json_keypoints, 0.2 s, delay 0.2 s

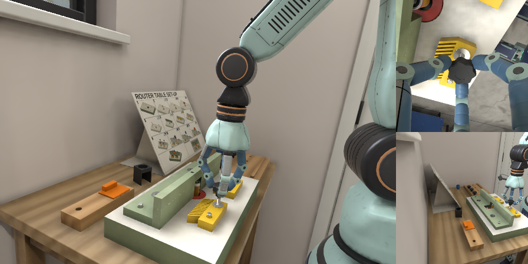R 250 5 83, 0 0 -100, -97 22 0, 30, tips 0 -23 146, 19 11 146, -20 12 146. Base. Camera 167 481 312, 29 -93 -23, -94 -32 10
{"arm": {"points": [249.3, 4.7, 202.9, 273.9, -0.2, 82.9, 225.2, 10.8, 82.9], "thumb": [0.0, -23.0, 146.0], "index": [19.4, 11.2, 146.2], "middle": [-20.4, 11.6, 146.2]}, "base": [0.0, 0.0, 0.000]}

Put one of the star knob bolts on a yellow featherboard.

{"arm": {"points": [249.6, 4.9, 201.2, 267.1, 1.5, 81.3, 232.7, 9.4, 81.2], "thumb": [0.0, -10.3, 140.3], "index": [3.7, 3.0, 138.3], "middle": [-4.6, 2.1, 138.2]}}
